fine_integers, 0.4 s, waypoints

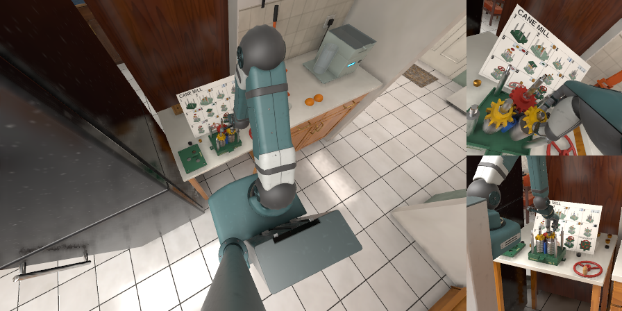R 514 -30 175, 2 6 -100, 98 -18 1, 14, tips 14 27 124, 16 66 125, 6 45 63. Base. Camera -2 151 929, 41 -15 -90, -35 -94 0
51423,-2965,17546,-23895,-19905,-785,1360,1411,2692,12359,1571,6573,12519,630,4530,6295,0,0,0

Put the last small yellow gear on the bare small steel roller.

51432,-2945,16954,-24455,-18619,-1483,0,1533,3678,12101,1634,5620,12228,629,4445,6293,-1,0,-1
